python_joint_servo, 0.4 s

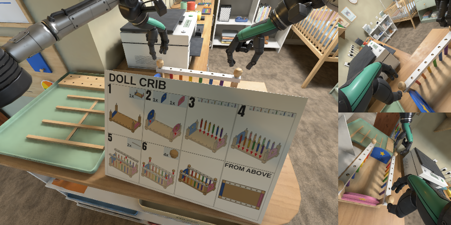R joints 107 22 -88 42 119 -73 -51, 684 -112 190, -1 0 -100, 36 93 0, 37, tips 15 21 124, 24 73 125, 6 73 125, -10 40 66, -21 39 60. L joints 103 33 -80 62 81 -63 8, 719 176 196, 2 0 -100, -93 36 -1, 37, tips 15 -21 125, 24 -73 126, 7 -73 126, -10 -40 66, -22 -39 60. Torso joints 187. Base. Head 11 34. Camera 172 18 454, 68 16 -71, 19 -98 -4
right.servo_j([1.862, 0.381, -1.529, 0.738, 2.068, -1.268, -0.887])
right.gripper.move(0.037)
right.move_thumb(0.015, 0.021, 0.124)
right.move_index(0.024, 0.073, 0.125)
right.move_middle(0.006, 0.073, 0.125)
right.move_ring(-0.010, 0.040, 0.066)
right.move_little(-0.021, 0.039, 0.060)
left.servo_j([1.801, 0.579, -1.400, 1.083, 1.412, -1.096, 0.143])
left.gripper.move(0.037)
left.move_thumb(0.015, -0.021, 0.125)
left.move_index(0.024, -0.073, 0.126)
left.move_middle(0.007, -0.073, 0.126)
left.move_ring(-0.010, -0.040, 0.066)
left.move_little(-0.022, -0.039, 0.060)
torso.move(0.187)
base.move(0.000, 0.000, 0.000)
head.move(0.199, 0.599)

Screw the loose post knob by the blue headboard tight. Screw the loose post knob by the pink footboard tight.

right.servo_j([1.832, 0.362, -1.521, 0.696, 2.062, -1.257, -0.921])
right.move_index(0.023, 0.072, 0.125)
right.move_ring(-0.011, 0.040, 0.066)
right.move_little(-0.021, 0.038, 0.060)
left.servo_j([1.806, 0.578, -1.473, 1.179, 1.202, -1.125, 0.591])
left.move_index(0.024, -0.072, 0.126)
left.move_little(-0.021, -0.039, 0.060)
